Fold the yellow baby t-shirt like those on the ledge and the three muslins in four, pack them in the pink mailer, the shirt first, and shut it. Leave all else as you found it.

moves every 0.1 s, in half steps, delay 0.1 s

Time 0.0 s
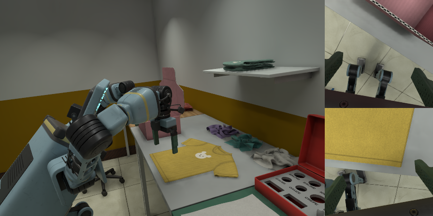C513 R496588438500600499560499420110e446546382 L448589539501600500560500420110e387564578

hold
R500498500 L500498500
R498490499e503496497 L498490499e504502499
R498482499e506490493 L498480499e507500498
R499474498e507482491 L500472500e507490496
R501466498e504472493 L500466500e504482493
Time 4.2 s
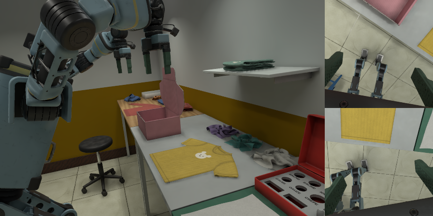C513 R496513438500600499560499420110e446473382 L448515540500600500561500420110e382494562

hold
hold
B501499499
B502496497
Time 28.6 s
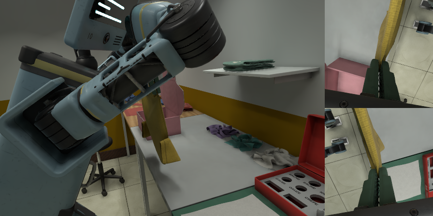C513 R494528419515599504595485528004e516489347 L476528478515599505405515471004e443492546

R499518498 L499518496499500504500
R510524503499500504500 L508524502499500504500
R519528505498500506500 L517528507499500504500
R527534508 L527534508498500506500
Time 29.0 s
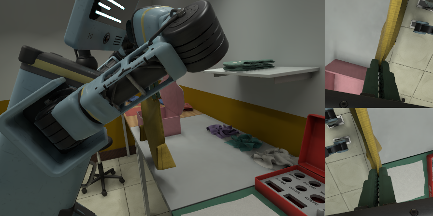C513 R494532419512599504595487528004e517492347 L476532477512599504405513471004e445494546

R535538510499500504500 L535536510e509520505
R537540510499500504500 L537538510499500504500
R537538510499500504500 L537538510499500504500
R539538511499500504500e508522500 L537540510499500504500
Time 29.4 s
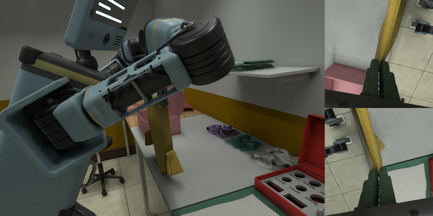C513 R500540421509600503595491529004e520499347 L482540479509600503405509471004e447499547

R540540511499500504500 L539540511501500504500
R542538512 L542538512
R542540512499500502500 L544538512501500502500
R544540514499500504500 L544538512501500504500
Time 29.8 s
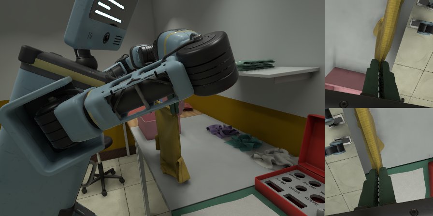C513 R509549423506600502596494529004e522504347 L491549481506600503404506471004e451504547

R548542515499500504500 L546540513501500504500
R550542514 L548542513501500504500
R548542513499500502500 L548542515e520518489
R548542513499500504500 L548542513501500502500e520514487
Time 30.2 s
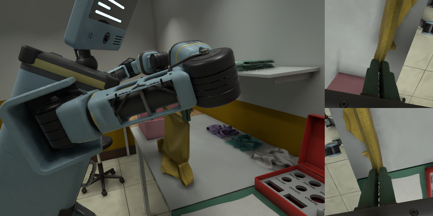C513 R519558426504600501596496529004e524511349 L501558484502600504404503471004e456510546

R550542516499500504500 L548542513501500502500
R550544516e505520518 L548544513501500504500
R548544515499500502500 L550544514501500504500
R546546513 L548546513
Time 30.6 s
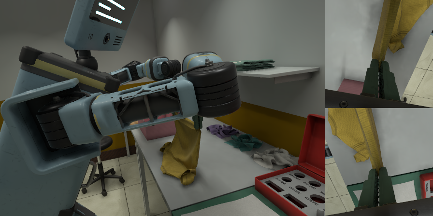C513 R529567429501600500596499529004e525516352 L511567487499600505404500471004e460514543

R548546513 L548546513504500501500
R550546514 L548546515
R548546513 L548546513504500499500
R546546515 L546546513
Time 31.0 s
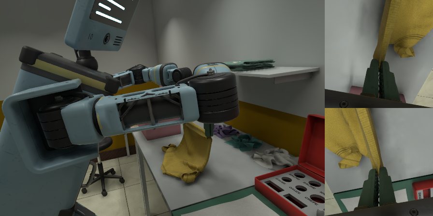C513 R540577432500600499596501529004e526522357 L522577491497600507404499471004e466519539

R544544512 L544542512504500501500e521516477
R527528508 L527526508e513506485
L510510503
R500500500
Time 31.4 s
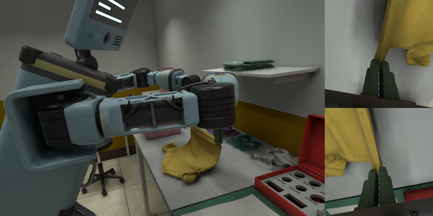C513 R548586435500600499596501529004e526527361 L530585493497600509404499471004e470523534

hold
hold
hold
hold
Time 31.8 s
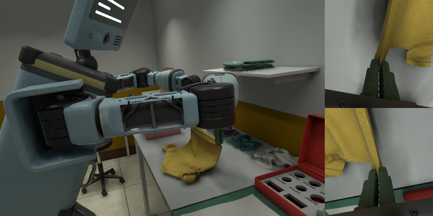C513 R548586435500600499596500529004e526527361 L530586493497600509404500471004e470523534

R498500499500502500500
R496496499 L496496499
R487484496 L487482496
R475468493499500502500 L475468493498500499500
